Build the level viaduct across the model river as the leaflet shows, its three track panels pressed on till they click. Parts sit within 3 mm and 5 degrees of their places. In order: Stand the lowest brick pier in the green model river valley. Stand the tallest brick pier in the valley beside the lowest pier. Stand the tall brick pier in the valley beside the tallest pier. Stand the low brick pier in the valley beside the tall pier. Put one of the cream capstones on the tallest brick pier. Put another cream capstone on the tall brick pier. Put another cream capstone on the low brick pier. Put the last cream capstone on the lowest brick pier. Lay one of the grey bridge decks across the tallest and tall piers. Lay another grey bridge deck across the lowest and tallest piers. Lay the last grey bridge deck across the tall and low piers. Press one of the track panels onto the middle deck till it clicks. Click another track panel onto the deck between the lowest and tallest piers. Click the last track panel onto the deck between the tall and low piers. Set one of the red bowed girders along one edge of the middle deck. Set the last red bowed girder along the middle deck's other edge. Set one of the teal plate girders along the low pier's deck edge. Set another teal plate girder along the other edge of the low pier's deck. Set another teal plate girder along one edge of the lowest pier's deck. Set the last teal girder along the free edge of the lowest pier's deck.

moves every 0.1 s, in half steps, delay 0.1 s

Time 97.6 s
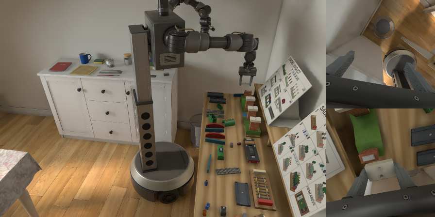C533 R642694622500600500402500519055e612602575 L587665747500600500519500402110e538561762

R518512478
R523516471
R519514474
R513512483500500498500
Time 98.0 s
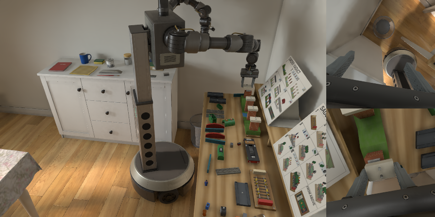C533 R646697617499600500402499519055e612604573 L587665747500600500519500402110e538561762

R507512492
R502516498
R500514500
R500512500
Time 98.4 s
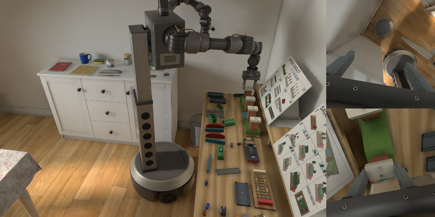C533 R648700616500600500402500519055e612606573 L587665747500600500519500402110e538561762

R500510498
R500510498
hold
R500504500
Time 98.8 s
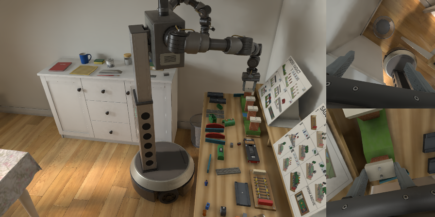C533 R648702616500600500402500519055e611607574 L587665747500600500519500402110e538561762

hold
hold
R500502500500500500510
hold
hold
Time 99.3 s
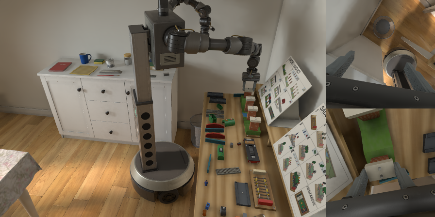C533 R648702616500600500402500519056e611607574 L587665747500600500519500402110e538561762

hold
R500498500
hold
hold
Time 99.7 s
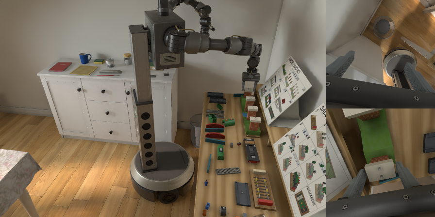C533 R648702616500600500402500519065e611608574 L587665747500600500519500402110e538561762

hold
R500486500
R498468500500498500503
R486450501500492500500
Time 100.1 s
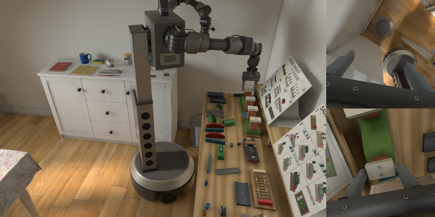C533 R648699616500600500402500519065e612605573 L587665747500600500519500402110e538561762

R470444504500482502500e509450476
R453458508500462502500e508442480
R438482509500444500500
R427502513500434500500
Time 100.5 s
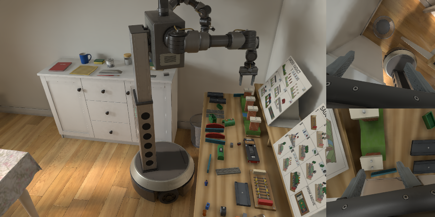C533 R638690617501600500400501493068e613595568 L587665747500600500519500402110e538561762

R423514514500434502500
R425526512500434502500
R427536511500434500500
R427542511500434500500
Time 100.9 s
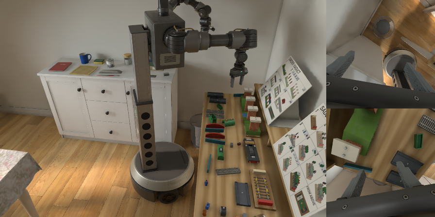C533 R624694620500600500413500451068e614595567 L587665747500600500519500402110e538561762

R423546514500432502500
R423546514500434500500
R425546514500434500500
R435544512500442500500
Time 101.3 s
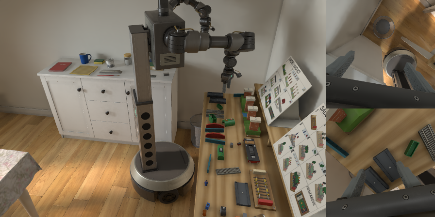C533 R607705623500600500452500413068e612602572 L587665747500600500519500402110e538561762

R445544509500450500500
R464538505500468500500
R478532503500484500500
R490518500500494500500
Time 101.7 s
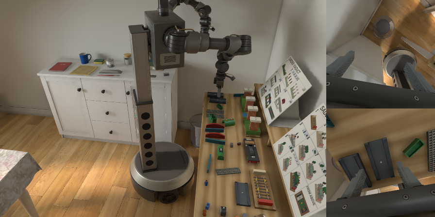C533 R598713624500600500475500403068e611607576 L587665747500600500519500402110e538561762

hold
R500500500
hold
R500502500
R500512500
R502526500
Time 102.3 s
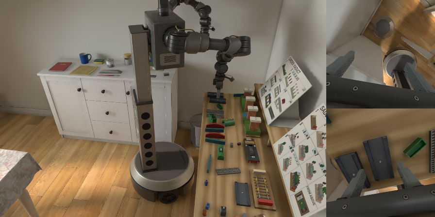C533 R598715624500600500476500403068e610609577 L587665747500600500519500402110e538561762

R502542500
R500552500
R500544500
R500530500
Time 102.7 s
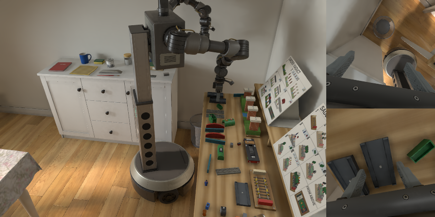C533 R598723624500600500477500403068e609615578 L587665747500600500519500402110e538561762

R500512500500500500500
hold
hold
R500500500500500500460
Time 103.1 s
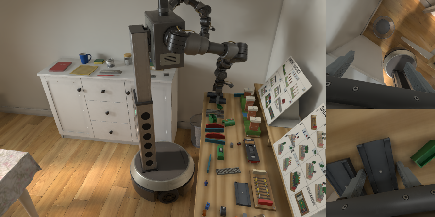C533 R598727624500600500477500403068e608618578 L587665747500600500519500402110e538561762

R502500500500500500460
R500500500500500500460
R500500500500500500490
R500500500500500500490
R500500498500500500490
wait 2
R500500500
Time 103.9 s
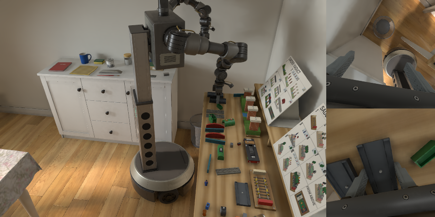C533 R598727624500600500477500403057e608618578 L587665747500600500519500402110e538561762

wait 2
R500484500
R502466500
R505438493e516448487
R511420483500504500500e519434476
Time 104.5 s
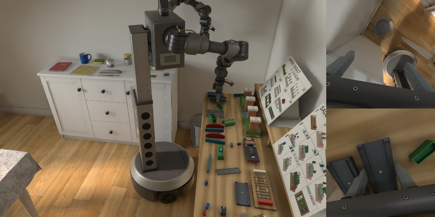C533 R598720624500600500477500403057e610612577 L587666747500600500519500402110e538561762

R521426473500524500500e518446459
R531444461500544500500e515462446
R542454444500558502500e513470436
R551458432500566502500
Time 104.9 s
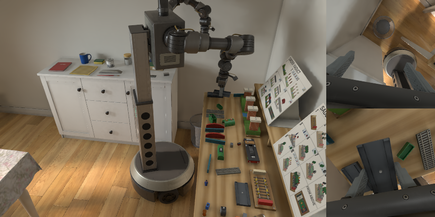C533 R604706616500600500451500413057e613603566 L587665747500600500519500402110e538561762

R556458427500568500500
R554460427500568500500
R553462432498568500500
R552468434498566500500
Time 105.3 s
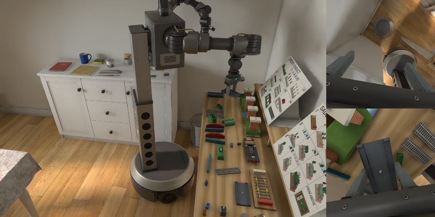C533 R615699602500600500418500443057e614599552 L587665747500600500519500402110e538561762

R553472430500566500500e495480436
R556476427500566500500
R556480427500564500500
R550484434500560500500
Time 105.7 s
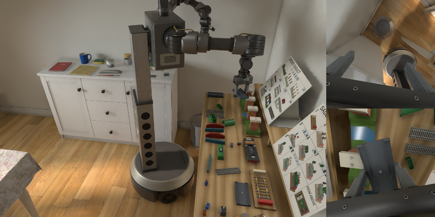C533 R627693587500600500401500489057e613595537 L587665747500600500519500402110e538561762

R537486451500546500500
R524492468500530500500
R512496487
R504498497498504498500
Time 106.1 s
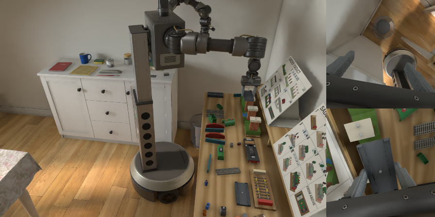C533 R634691578499600501402499519057e610594529 L587665747500600500519500402110e538561762

R500498500
R498500500500500500500
R500500498
R505502493
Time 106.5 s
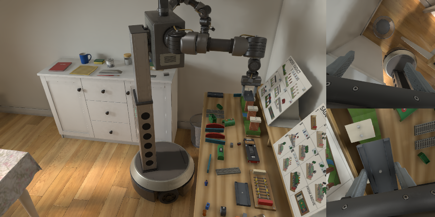C533 R634691578500600500402500520057e611594529 L587665747500600500519500402110e538561762

R510506488
R516514478
R523516471
R521514473
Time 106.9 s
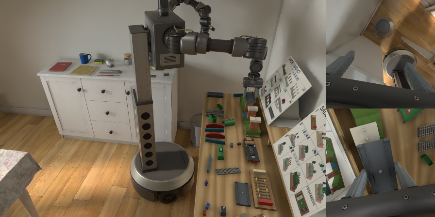C533 R637693574500600500402500520057e610596527 L587665747500600500519500402110e538561762

R513512483
R505514493
R502516498
R500514500
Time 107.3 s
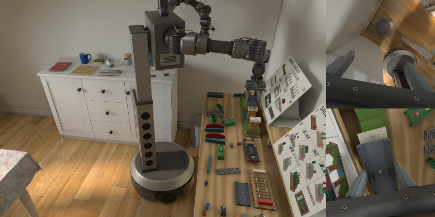C533 R639696571500600500402500520057e610597527 L587665747500600500519500402110e538561762

R500510500
R500510500
R500508500
R500504500
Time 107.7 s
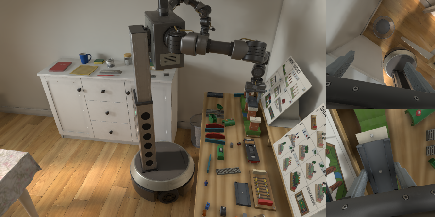C533 R639698571500600500402500520057e610599527 L587665747500600500519500402110e538561762

hold
hold
R500502500500500500510
hold
hold
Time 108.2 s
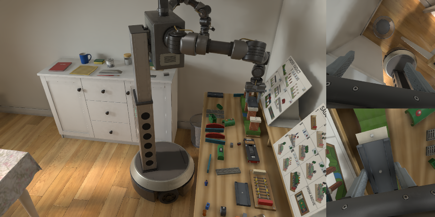C533 R639698571500600500402500520060e610599527 L587665747500600500519500402110e538561762

R500500500
hold
hold
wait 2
R498484500e500482498
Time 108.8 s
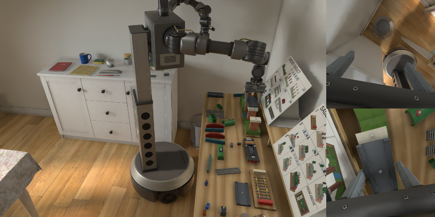C533 R639698571500600500402500520067e610599527 L587665747500600500519500402110e538561762

R495468505500498500500
R485456526500486500500
R473458548500470500500
R460478572500458500500
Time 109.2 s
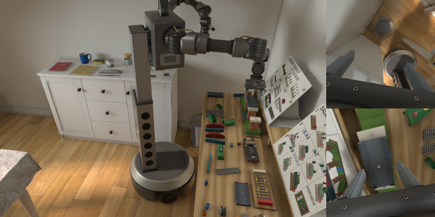C533 R637692575500600500401500513067e610593529 L587665747500600500519500402110e538561762

R453500587500450500500
R449516590500444500500
R449522588500444500500e514506579
R449530588500444500500
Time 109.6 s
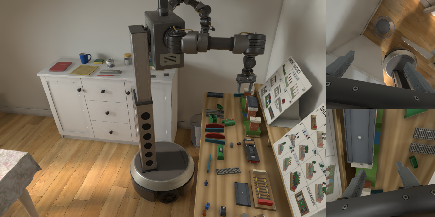C533 R628691590500600500402500480067e613594539 L587665747500600500519500402110e538561762

R449532590500444500500
R449536588500446502500
R451534588500448500500
R451534588500446500500
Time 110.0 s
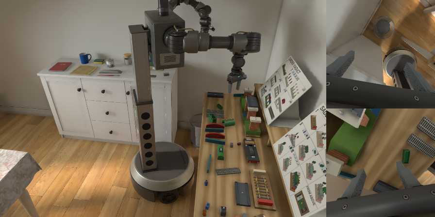C533 R618698609500600500418500442067e614598557 L587665747500600500519500402110e538561762

R449534590500446500500e485520595
R449534590502446500500e480518598
R449534588500446500500
R452534584500446500500
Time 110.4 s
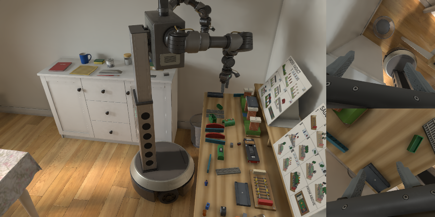C533 R606706631500600500452500412067e609603583 L587665747500600500519500402110e538561762

R460532574502452500500
R472528551502468500500
R482524530502484500500e483534526
R492514512e493526506
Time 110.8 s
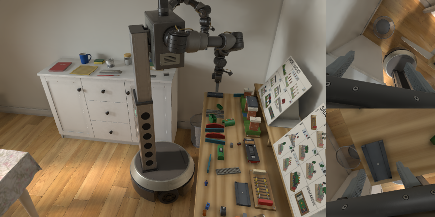C533 R598713645500600500480500402067e604609595 L587666747500600500519500402110e538561762

R498506502e498514500
R500500500500500500500
hold
R500502500
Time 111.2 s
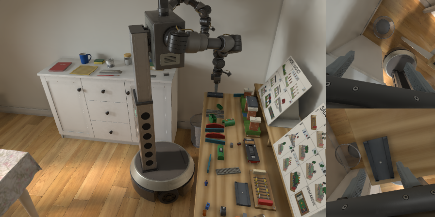C533 R597714646500600500481500402067e603611595 L587665747500600500519500402110e538561762

R500512500
R500526498
R500542500e489544498
R500552500500500498500e485552497
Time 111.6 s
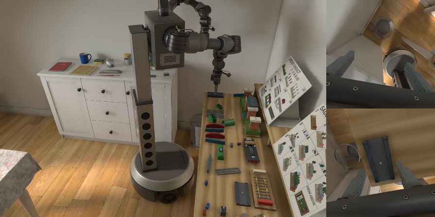C533 R597717646500600500481500402067e603613596 L587665747500600500519500402110e538561762

R500544498e486542501
R500528500
R500514500
hold
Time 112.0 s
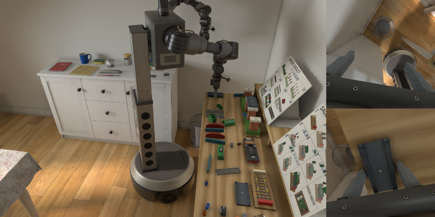C533 R597726646500600500481500402067e600622596 L587665747500600500519500402110e538561762

hold
R500498500500500500460
R500498500500500500460
R500500500500500500460
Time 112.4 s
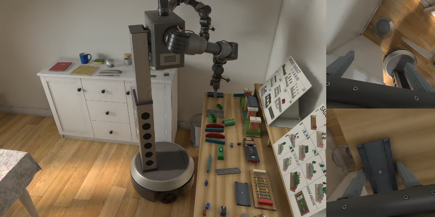C533 R597727646500600500481500402063e600622596 L587665747500600500519500402110e538561762

R500500500500500500490
R500500500500500500490
R500500500500500500490
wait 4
R500484500
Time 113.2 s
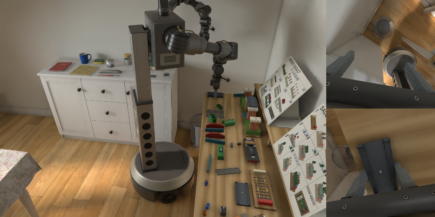C533 R597726646500600499481500402057e600622596 L587665747500600500519500402110e538561762

R500464498
R507438492
R516420487500504502500
R526426476500524502500
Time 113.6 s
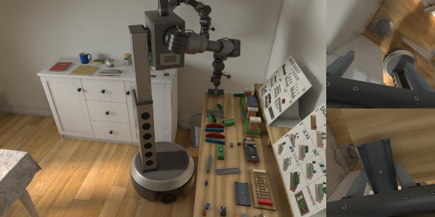C533 R598717645501600500480500402057e602617594 L587665747500600500519500402110e538561762

R536444466500546500500
R548458455500562500500
R560460445500568500500e524478440
R563462440500568502500e523476434
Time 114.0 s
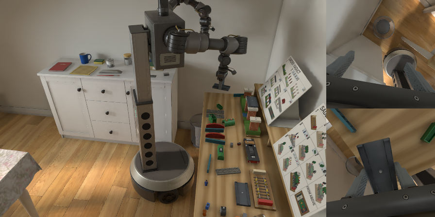C533 R607705637501600500447500415057e608610584 L587665747500600500519500402110e538561762

R563460442500568502500
R562462444500570500500
R560468445498570500500e511468455
R563472442498568500500e509468457
